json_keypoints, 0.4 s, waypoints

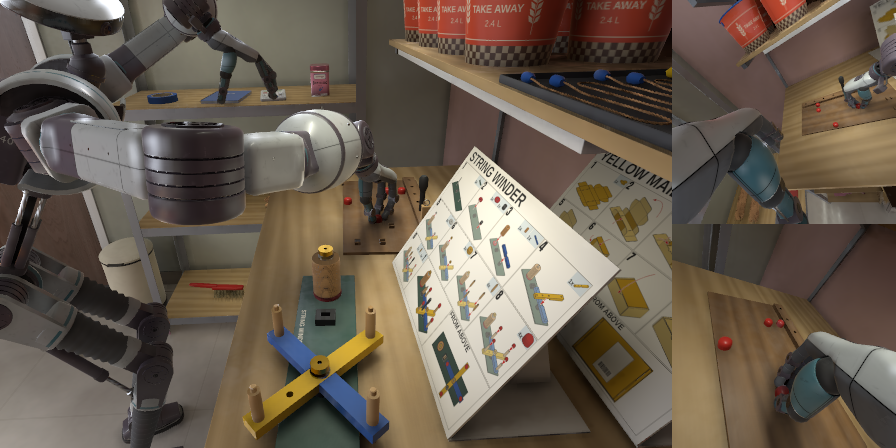R 743 -307 929, 0 0 -100, 94 34 0, 12, tips 21 41 153, 34 72 155, 9 74 154. L 508 15 1203, 0 0 -100, -100 0 0, 119, tips 21 14 152, 30 -130 154, 6 -130 154. Camera 270 -1134 1406, 35 81 -47, 91 -41 -2
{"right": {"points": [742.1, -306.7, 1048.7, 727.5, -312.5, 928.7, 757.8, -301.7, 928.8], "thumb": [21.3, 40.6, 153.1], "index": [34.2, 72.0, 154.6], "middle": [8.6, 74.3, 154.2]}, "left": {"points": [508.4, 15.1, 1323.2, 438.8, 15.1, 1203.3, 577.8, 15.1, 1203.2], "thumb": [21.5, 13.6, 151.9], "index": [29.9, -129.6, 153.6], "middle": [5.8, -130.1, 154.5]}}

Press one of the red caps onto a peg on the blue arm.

{"right": {"points": [734.7, -321.3, 1069.5, 725.6, -325.2, 949.4, 744.8, -318.3, 949.5], "thumb": [23.1, 57.1, 147.5], "index": [32.6, 63.2, 151.7], "middle": [8.0, 66.7, 151.2]}, "left": {"points": [508.6, 15.1, 1323.2, 439.0, 15.0, 1203.2, 578.0, 15.1, 1203.1]}}
